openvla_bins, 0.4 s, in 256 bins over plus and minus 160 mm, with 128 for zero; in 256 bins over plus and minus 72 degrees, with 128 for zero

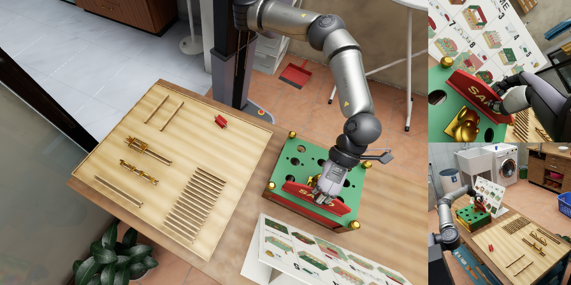R 288 138 576, 1 51 86, -51 74 -43, 20, tips 13 23 104, 20 56 106, 5 55 105, -9 34 55. Base. Camera 748, -3 -48 -88

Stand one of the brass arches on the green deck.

82 107 109 128 129 130 64 128 128 128 128 128 128 128 128 128 128 128 128 128 128 128
